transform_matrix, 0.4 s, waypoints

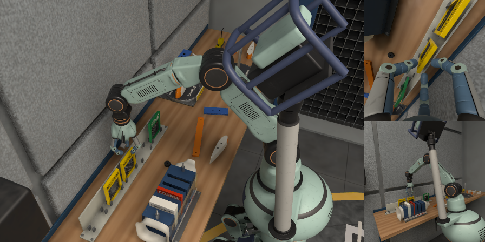R 504 146 164, -1 0 -100, 100 0 -1, 33, tips 0 -25 146, 21 12 146, -21 12 146. Base. Camera -30 873 1148, 28 -67 -69, -92 -39 0
matrix: 0.005 1.000 -0.008 0.504 1.000 -0.005 0.003 0.146 0.003 -0.008 -1.000 0.164; gripper: 0.033; thumb: 0.000 -0.025 0.146; index: 0.021 0.012 0.146; middle: -0.021 0.012 0.146
base: 0.000 0.000 0.000

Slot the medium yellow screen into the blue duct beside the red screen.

matrix: -0.010 1.000 -0.002 0.513 1.000 0.010 0.005 0.145 0.005 -0.002 -1.000 0.120; gripper: 0.032; thumb: 0.000 -0.024 0.146; middle: -0.021 0.013 0.146
